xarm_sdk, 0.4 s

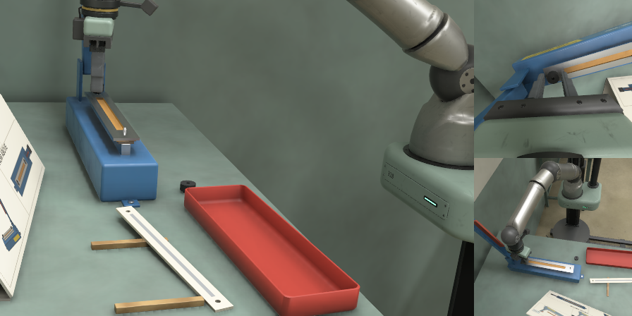R 691 -165 109, 0 0 -100, 21 98 0, 34. Camera 916 1164 422, -34 -89 -31, -94 33 9
arm.set_servo_cartesian([691.0, -164.9, 109.3, -179.8, 0.0, 168.0])
arm.set_gripper_position(259)

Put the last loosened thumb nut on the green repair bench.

arm.set_servo_cartesian([690.9, -165.2, 109.1, -179.8, 0.0, 121.0])
